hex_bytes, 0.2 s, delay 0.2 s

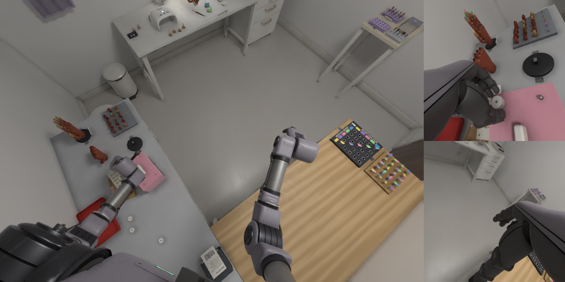R 337 737 279, 0 100 0, 38 0 93, 96, tips 15 -12 123, 26 105 124, 5 106 125, -16 106 122, -40 102 103. L -468 919 215, 0 100 -1, 92 0 -40, 32, tips 15 -23 124, 23 -70 125, 5 -70 125, -11 -40 66, -27 -38 59. Base. Camera 1052, 0 93 36, 100 0 0

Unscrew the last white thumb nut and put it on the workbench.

8008008008008008000008008008008008008008008008008008008008008008008078067FC805802CEFAB2800800800800800800800800800800800800800800800800800800
